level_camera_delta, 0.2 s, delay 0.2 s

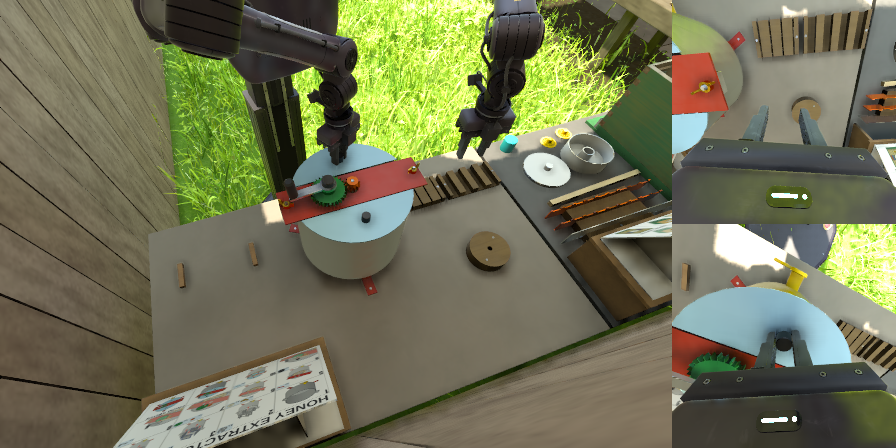R -2 673 630, 0 100 0, 66 0 75, 21. L 327 621 594, 0 100 0, 99 0 15, 43. Base. Camera 945, -1 85 53, 100 1 0

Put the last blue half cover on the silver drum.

R500503500500500500522 L500500500 B500500500
